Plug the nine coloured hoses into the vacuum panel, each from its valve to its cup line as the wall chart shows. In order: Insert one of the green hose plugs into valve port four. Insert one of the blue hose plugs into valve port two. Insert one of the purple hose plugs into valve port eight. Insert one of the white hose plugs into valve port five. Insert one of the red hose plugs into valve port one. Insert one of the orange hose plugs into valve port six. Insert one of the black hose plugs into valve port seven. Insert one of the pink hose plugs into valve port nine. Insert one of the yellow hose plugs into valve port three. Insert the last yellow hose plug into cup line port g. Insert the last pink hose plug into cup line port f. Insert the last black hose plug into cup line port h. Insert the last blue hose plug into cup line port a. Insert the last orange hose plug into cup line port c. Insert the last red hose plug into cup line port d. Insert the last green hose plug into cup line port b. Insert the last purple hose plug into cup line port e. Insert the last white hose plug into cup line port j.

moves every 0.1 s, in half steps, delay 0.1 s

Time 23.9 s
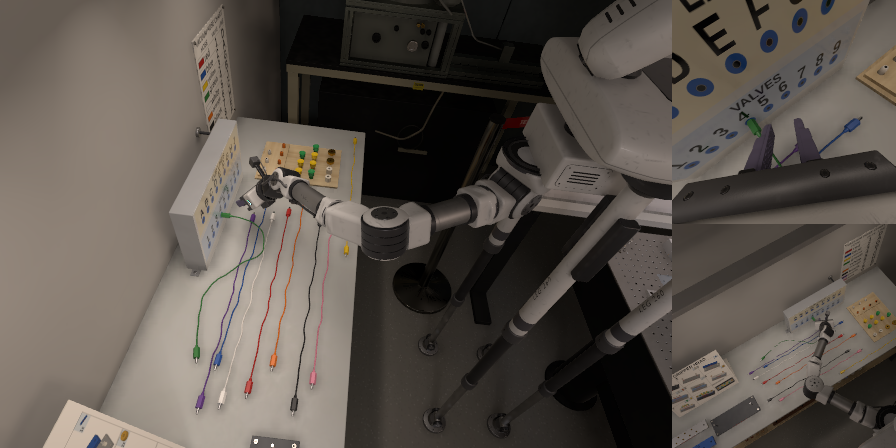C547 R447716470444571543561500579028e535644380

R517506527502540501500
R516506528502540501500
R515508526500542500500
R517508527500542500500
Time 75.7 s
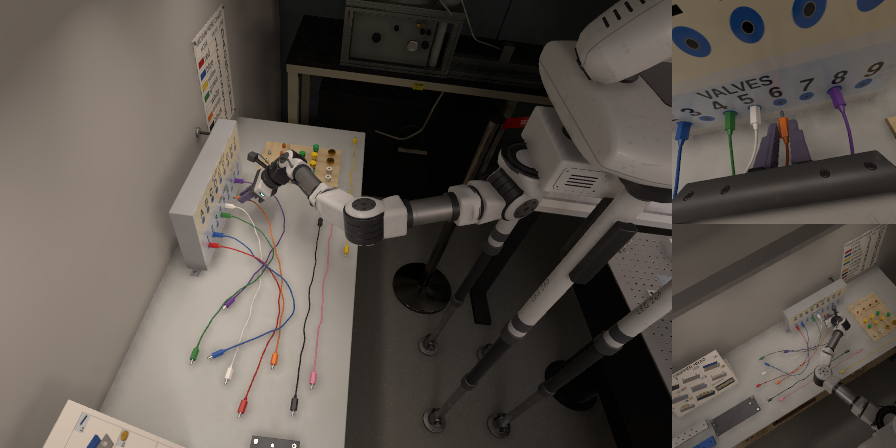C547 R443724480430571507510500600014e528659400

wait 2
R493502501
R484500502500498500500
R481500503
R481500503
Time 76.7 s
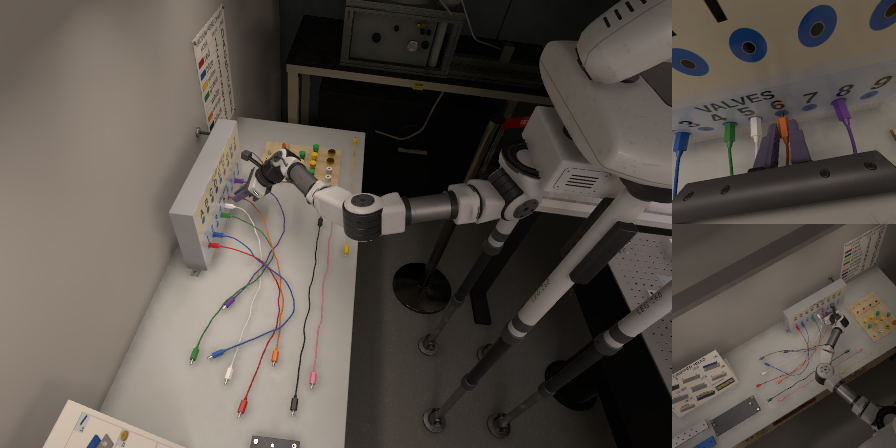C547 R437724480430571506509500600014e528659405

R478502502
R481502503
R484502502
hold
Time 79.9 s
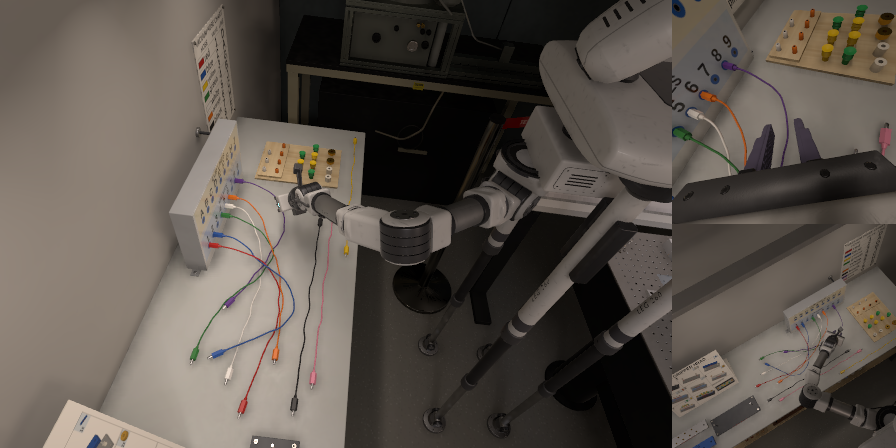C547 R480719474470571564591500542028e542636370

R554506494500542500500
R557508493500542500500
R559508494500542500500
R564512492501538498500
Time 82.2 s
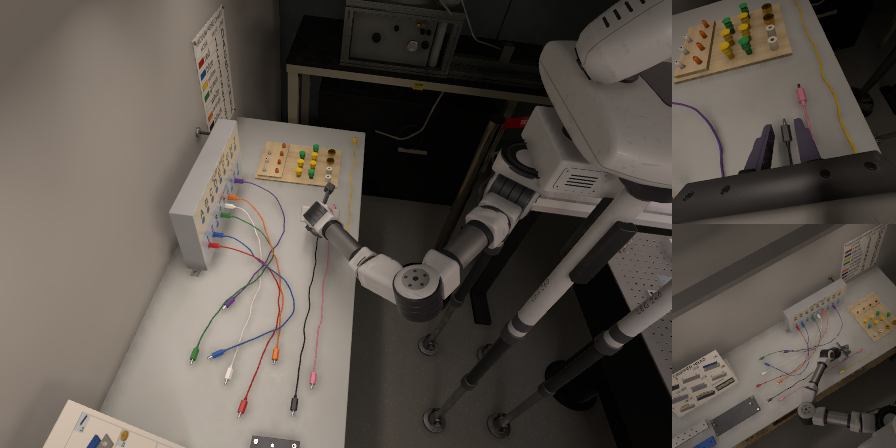C547 R508728470506571570600500492028e553662357

R498534499
R500536500
R501528498
R501516498
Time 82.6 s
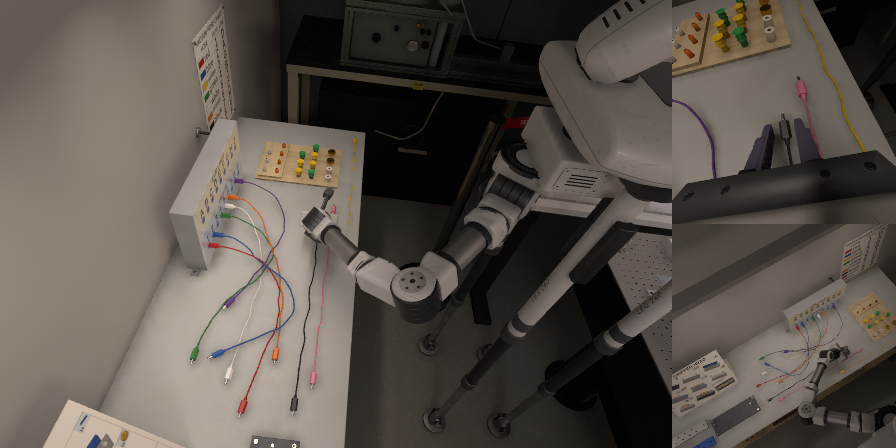C547 R507734470507571570600500491028e553666358

R500508500
hold
hold
R501500498500500500471
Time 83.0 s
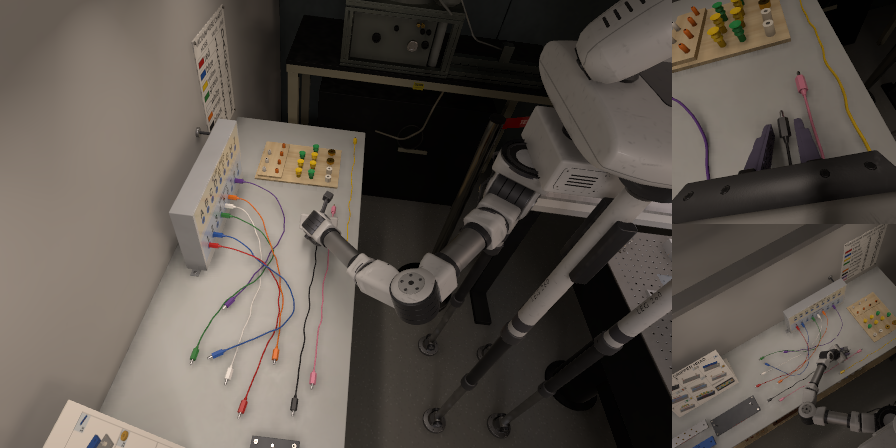C547 R507736470507571570600500491028e553668358

hold
R500500500
hold
hold
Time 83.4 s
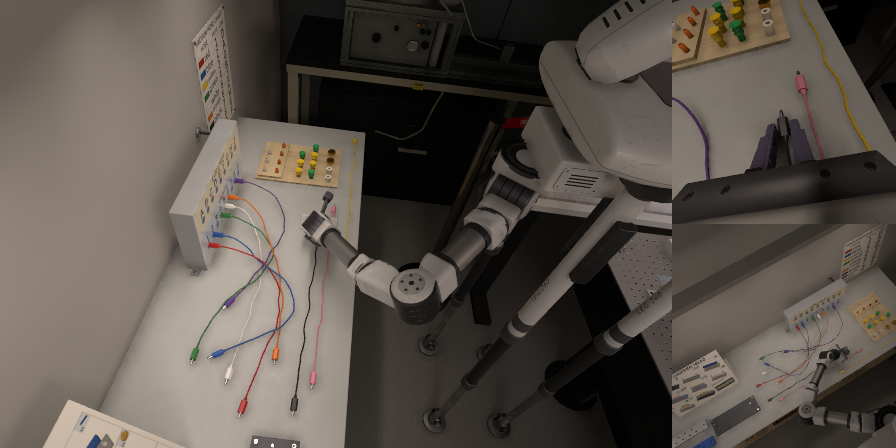C547 R507736470507571570600500491015e553668358

hold
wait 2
R494476500500496500500
R486452498500492500500
R471444503500480500500
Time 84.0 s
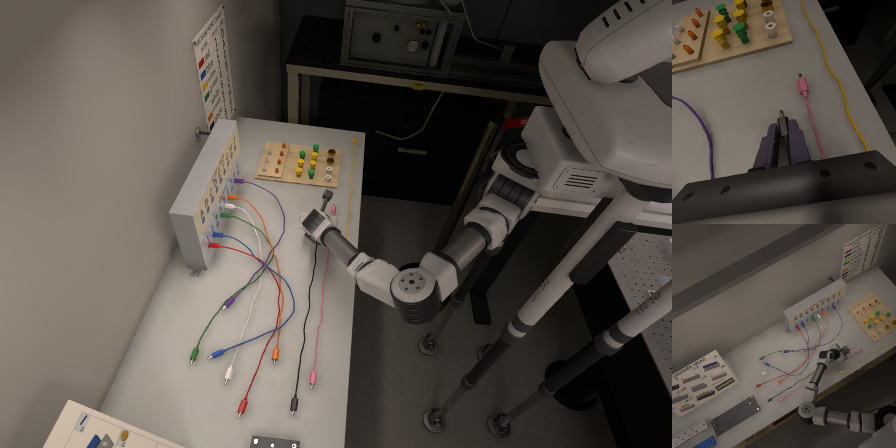C547 R506733470505571571600500493014e553667358

R456452512500470500500
R449464518500462500500
R447474517499460502500
R448482515499460502500
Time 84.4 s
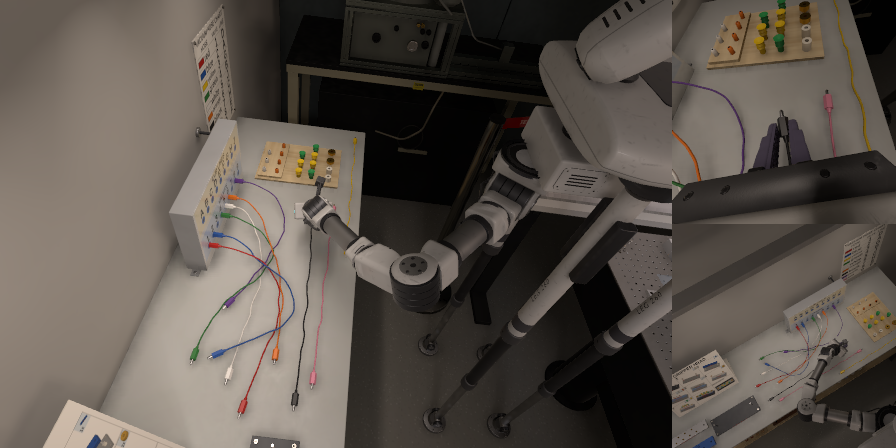C547 R497724472490571570599499515014e550656358

R450484516500460500500
R455486516500462500500e466408557
R459488516500464500500e475444544
R461490516500464500500e485508520
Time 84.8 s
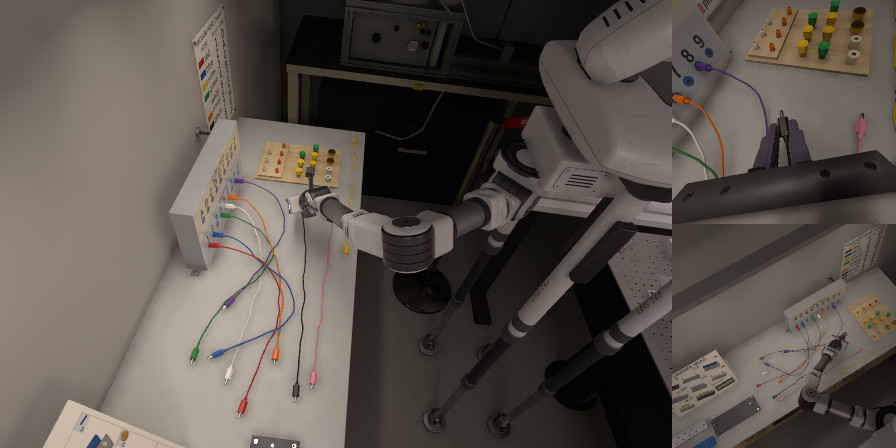C547 R488721476472571564591500540014e544638367

R459490516502462501500e494554498
R453486515501460503500
R453486515501458503500
R455486516500458500500
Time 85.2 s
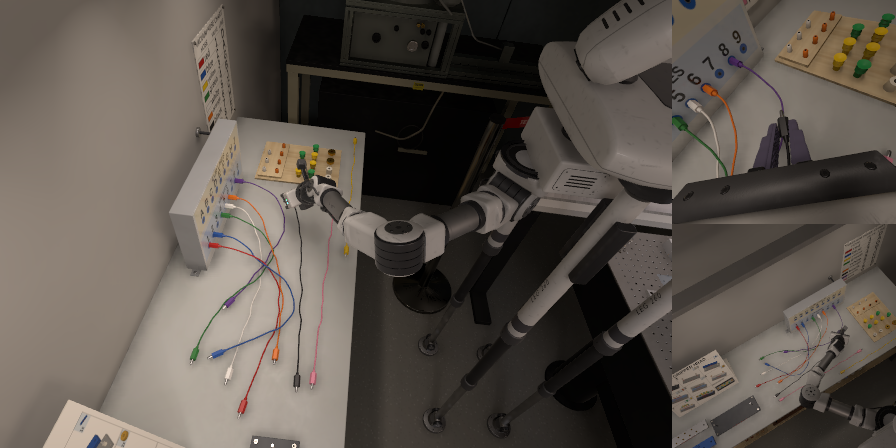C547 R479719479455571555578500563014e541644370

R455488516500460500500
R454488518500460500500
R454488518499460502500e474524552
R453488520499460502500e472512558
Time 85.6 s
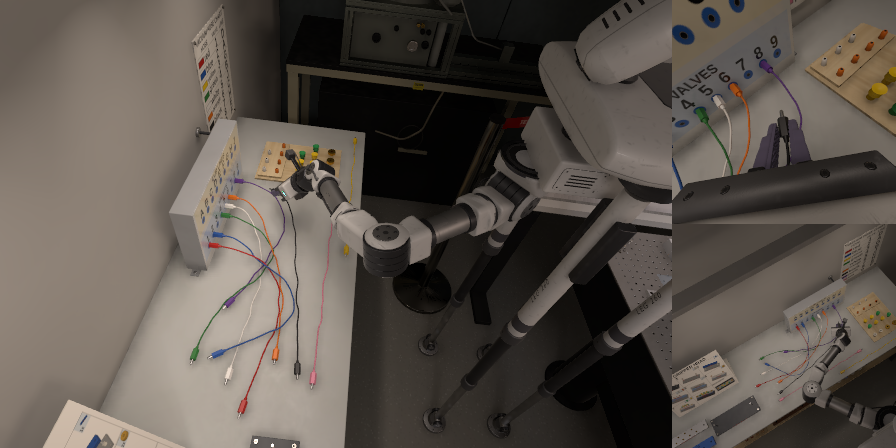C547 R468716483440571538553500585014e536655379

R451490519499460502500
R447496519500460500500
R442496520500462500500
R443516518500464500500
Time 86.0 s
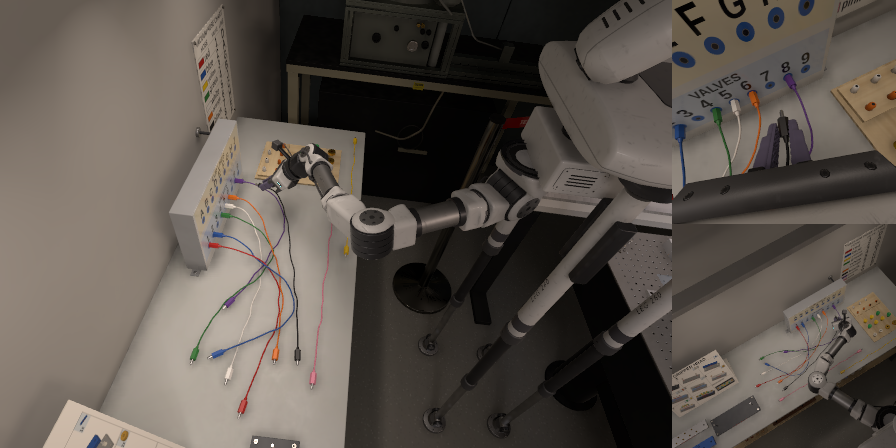C547 R458715487433571522530500595014e531656389

R442536515499468502500
R446544510499478502500
R456540506
R471522503
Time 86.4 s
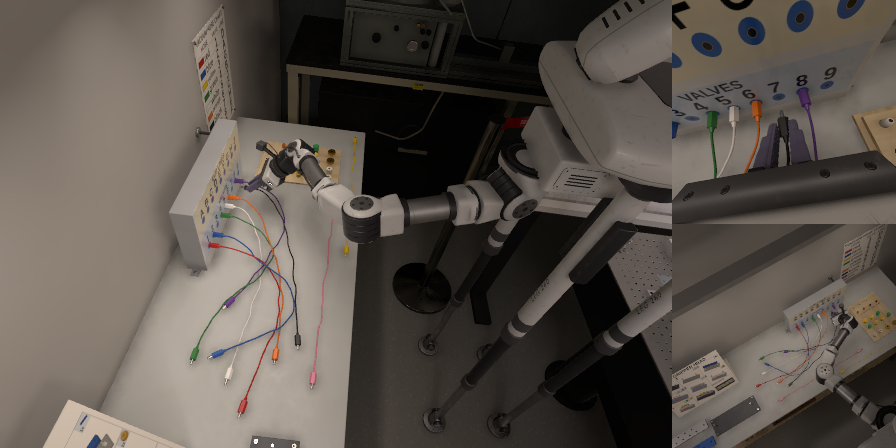C547 R446722489430571508511500599014e528663406

R487510501
R495502502
R497500501500500500500
hold
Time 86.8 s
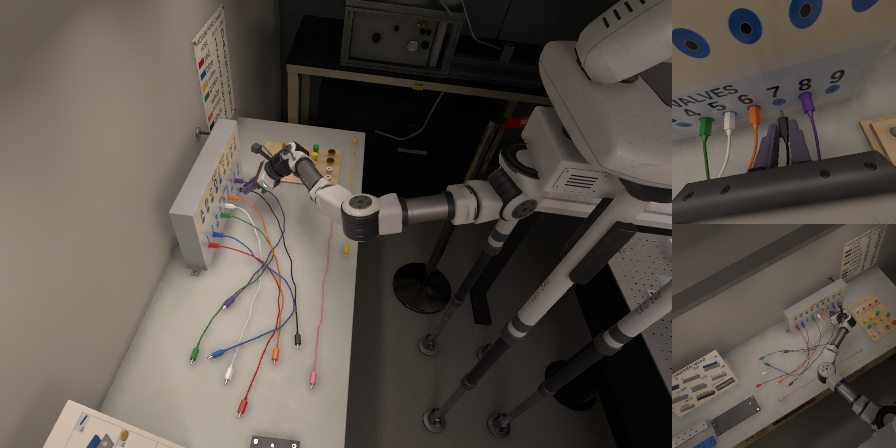C547 R444724490430571508511500599014e528663407

hold
hold
R492498499500498500500
R483498499
R480498501
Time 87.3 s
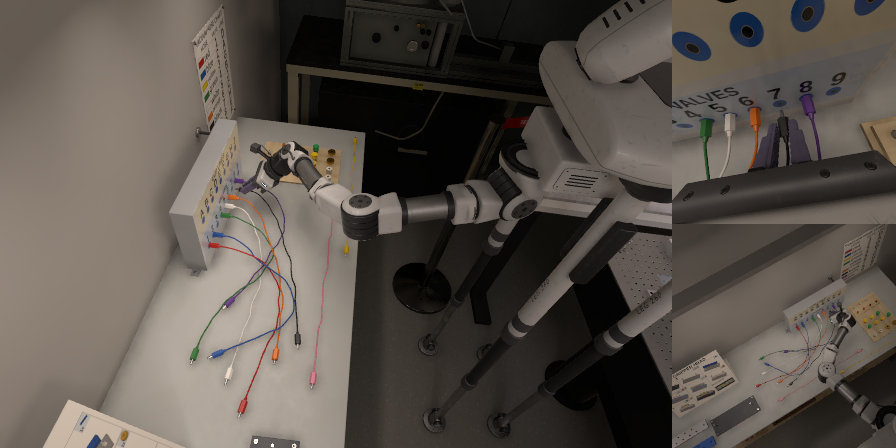C547 R443723490430571507510500599014e528663408

R484500502
R482500501
R480500502
R475500503
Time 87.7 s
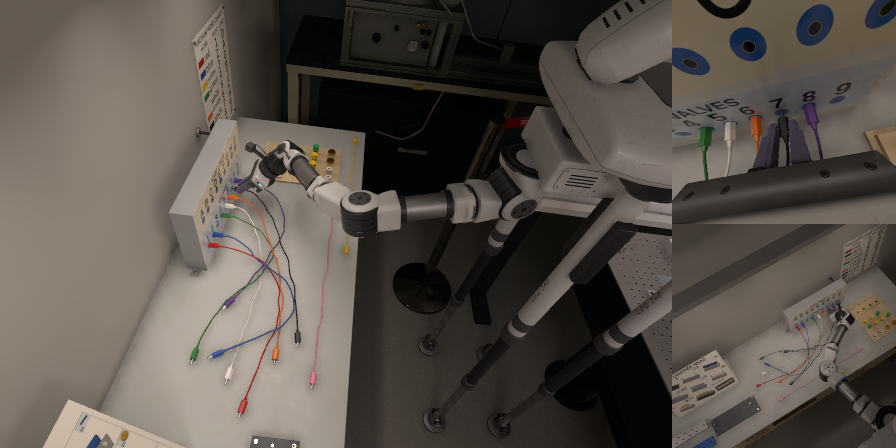C547 R439723490430571507510500599014e527663411

R475500503
R476500501
R480500501
hold
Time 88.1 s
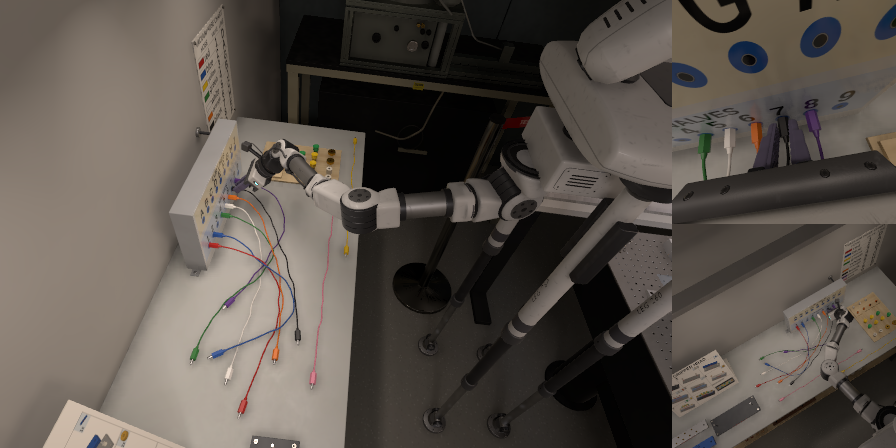C547 R437723490431572507510500599014e527663412

R485500500
R494500500e498494499
R501500498
R503500499
hold
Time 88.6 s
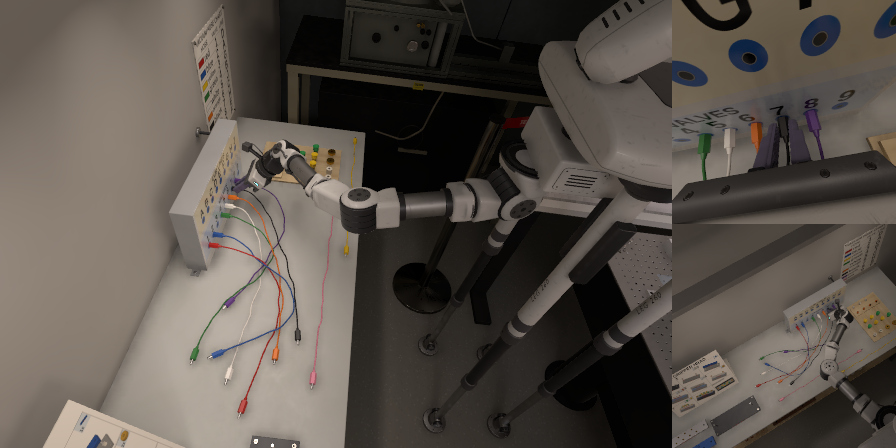C547 R437723490430571507510500599014e527662412

hold
R502498501500500500510
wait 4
R503498499
hold
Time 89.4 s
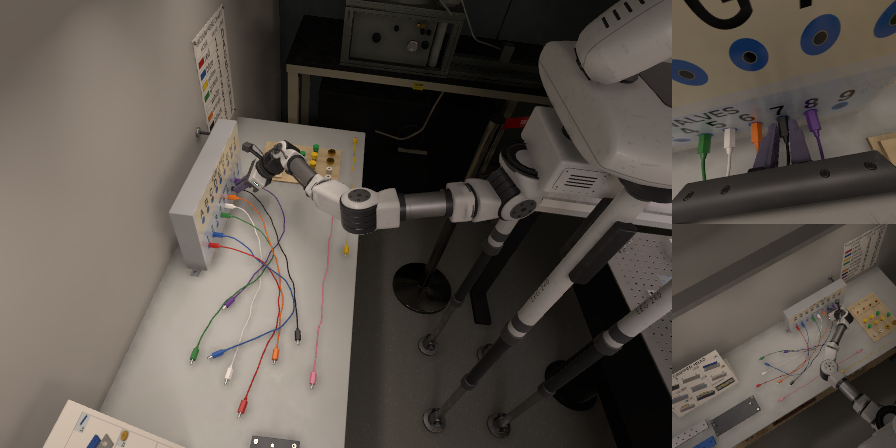C547 R438723490430571507510500599017e527663412

hold
R509490499
R525472497500502500500
R545460497500512500504
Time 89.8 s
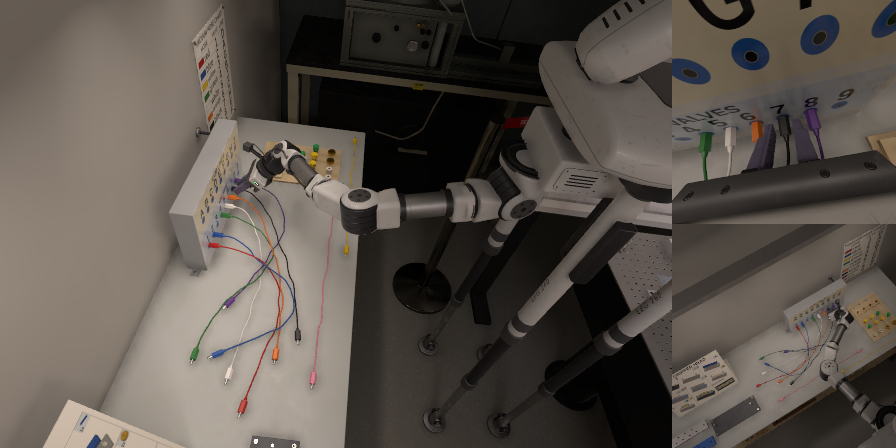C547 R438723490430571507510500599024e527662411

R562462495500526500500
R571474495498536499500
R572490493499540497500
R567500495501540498500
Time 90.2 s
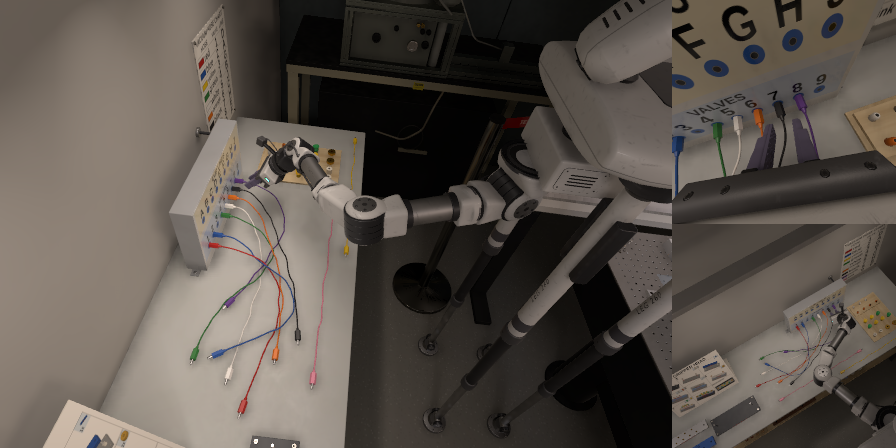C547 R450715489431570518526500597024e529658398

R562506495501540498500e522490436
R562508497501540498500e521484444
R558508496500540500500e521484448
R556508495500540500500e522484453
